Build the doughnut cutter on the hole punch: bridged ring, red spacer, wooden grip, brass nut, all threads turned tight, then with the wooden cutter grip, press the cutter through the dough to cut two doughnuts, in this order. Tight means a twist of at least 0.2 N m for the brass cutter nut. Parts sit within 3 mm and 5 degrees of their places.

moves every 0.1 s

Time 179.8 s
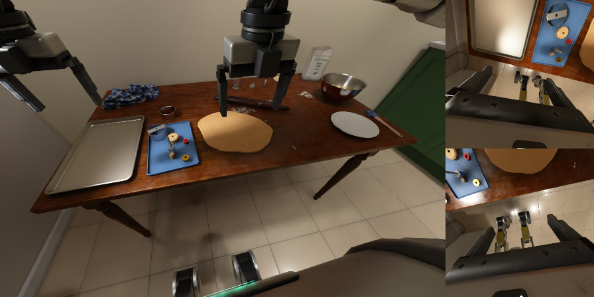C548 R515545320500600500597500522110e585502306 L411546326500600500597500523110e387502259 E487548

hold
B500500496
B501500486
B503500472
L501500501 B504500458
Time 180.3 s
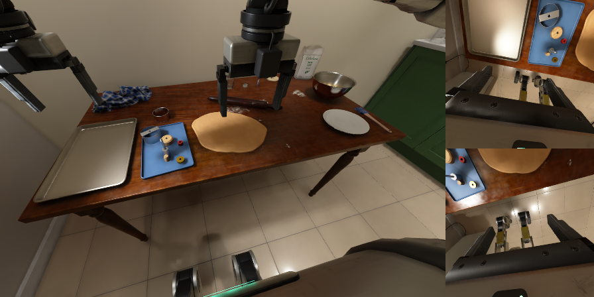C548 R515545320500600500597500522110e583502308 L411546326500600500597500523110e387502257 E487548

R501500500 B505500446
R501500500 B506500437
R501500500 L501500500 B507499431
L501500501 B507499427
R501500500 B507499427
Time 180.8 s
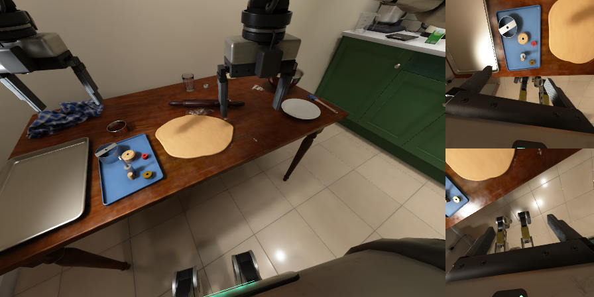C548 R515545320500600500597500522110e583502308 L411546327500600500597500522110e386502255 E487548

B506500429
B506500434
B505500441
B505500451
B503500463
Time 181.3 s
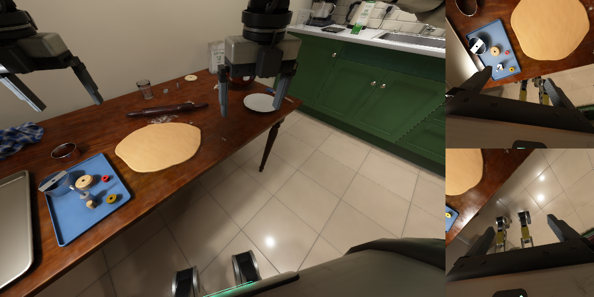C548 R515545320500600500597500522110e584502307 L411546327500600500597500523110e387501257 E487548

R499500500 L499500499 B502500477
B501500491
R498500500 L498500499
hold
hold
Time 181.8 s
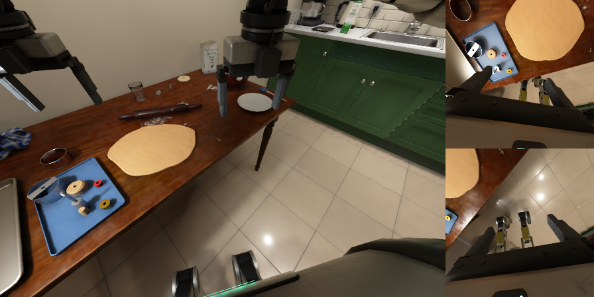C548 R514545320500600500597500522110e585502307 L411546326500600500597500523110e387502259 E487548

hold
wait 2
E508501
E531503
E564506
E596508
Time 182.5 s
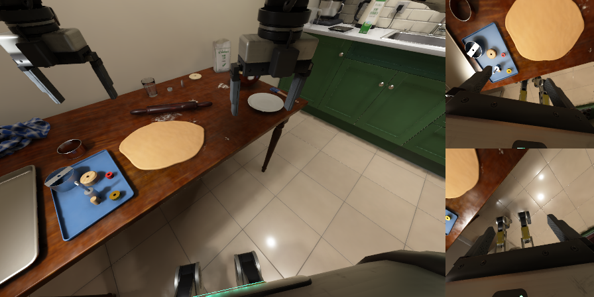C548 R524545318500600500599500512110e592502297 L422546335500600500599500512110e391501271 E493548

E617510
E621511
E607510
E578507
hold
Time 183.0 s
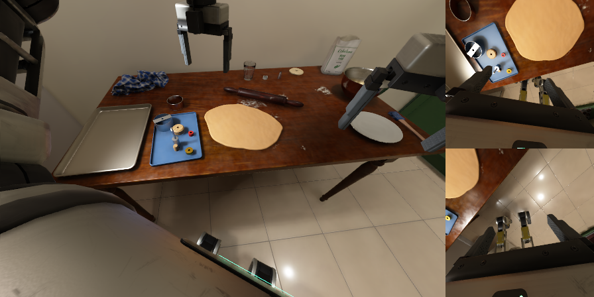C551 R569544290500600500589500455110e614501235 L493545361500600500589500455110e432500325 E527551

hold
hold
hold
hold
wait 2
L497504499500500500460
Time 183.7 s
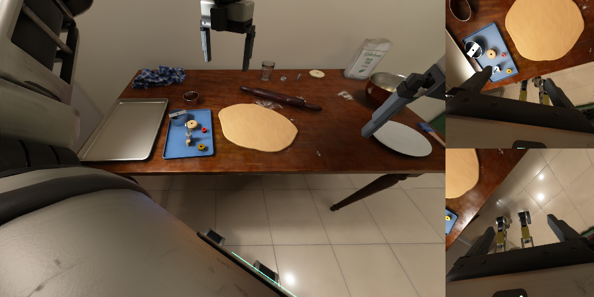C552 R572544285500600500586500449110e614501227 L502545361500600500586500449110e438500329 E530552

L492509498500500500460
L486516496500499500460
L480523494500499500464
L474531492500499500500
L469536490500498500500
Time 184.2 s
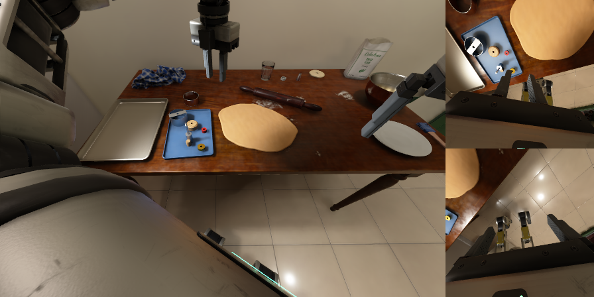C552 R572544285500600500586500449110e614501227 L493555359500600500587500450034e428506328 E530552

L467539489
L467539490500499500500
L467539490500498500500
L468538490e472515485
L472532491
